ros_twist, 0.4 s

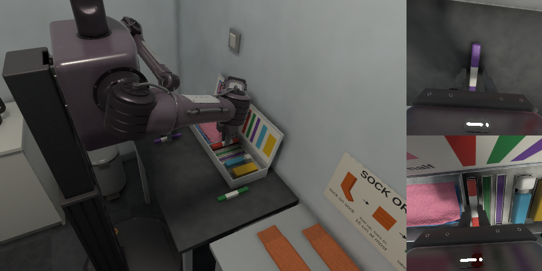R 501 52 52, 0 0 -100, -1 -100 0, 16. L 287 224 21, 0 0 -100, 0 -100 0, 37. Base. Camera 7 -695 847, 34 68 -65, 90 -43 3

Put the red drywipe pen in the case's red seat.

right_twist: {linear: {x: -0.001, y: -0.005, z: -0.026}, angular: {x: 0.00, y: 0.00, z: 0.00}}
right_gripper: {position: 0.010}
left_twist: {linear: {x: 0.000, y: 0.000, z: 0.000}, angular: {x: 0.00, y: 0.00, z: 0.00}}
left_gripper: {position: 0.037}
cmd_vel: {linear: {x: 0.000, y: 0.000}, angular: {z: 0.000}}
